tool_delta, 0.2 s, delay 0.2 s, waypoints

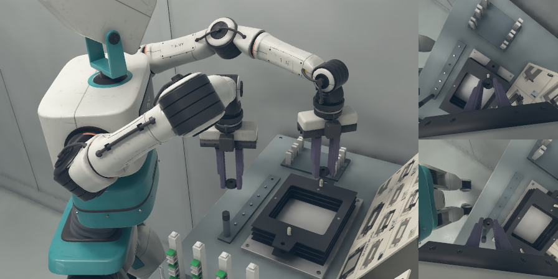R 7 729 947, 0 100 1, 99 0 -17, 28. L 237 728 975, 0 100 0, 99 0 17, 29. Base. Camera 828, -3 53 84, 100 6 0

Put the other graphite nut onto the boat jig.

R474536488500499453489 L500500500500500500488 B500500500
